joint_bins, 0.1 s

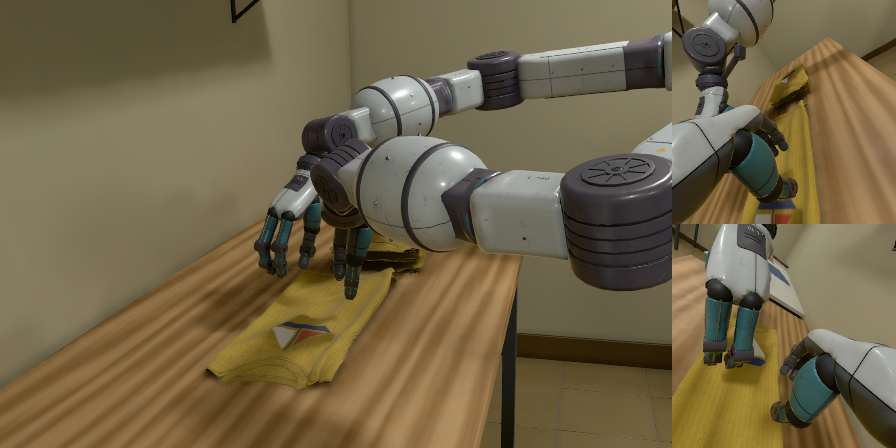R joints 112 15 -96 71 99 -38 -22, 853 177 896, 9 8 -99, 32 94 11, 50, tips 21 23 153, 30 93 155, 6 93 154. L joints 89 60 -67 101 99 -52 -42, 726 232 894, 11 -8 -99, -33 94 -11, 50, tips 21 -23 153, 30 -93 154, 6 -93 154. Torso joints 428. Base. Camera 355 1431 1325, 30 -92 -26, -95 -30 -4

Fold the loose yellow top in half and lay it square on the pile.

124 123 133 117 134 119 112 106 128 128 128 128 128 128 128 128 128 129 124 127 123 131 121 119 106 128 128 128 128 128 128 128 128 128 129 128 128 128
